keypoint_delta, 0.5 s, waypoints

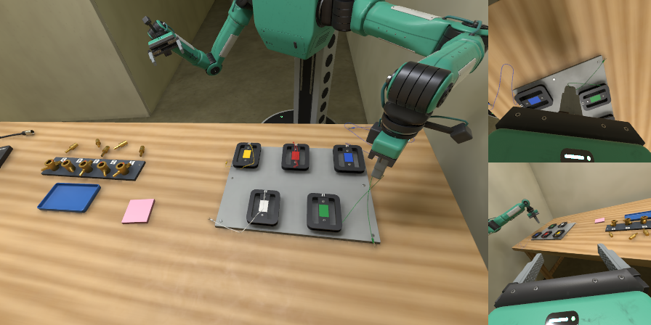R -363 402 982, 35 16 -92, -93 15 -33, 110. L 245 464 357, -7 100 -6, -65 -9 -75, 0. Camera 586, -10 74 67, 99 13 0

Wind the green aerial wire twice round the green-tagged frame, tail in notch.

R500500500500500500500500500 L499559533516502511517499511
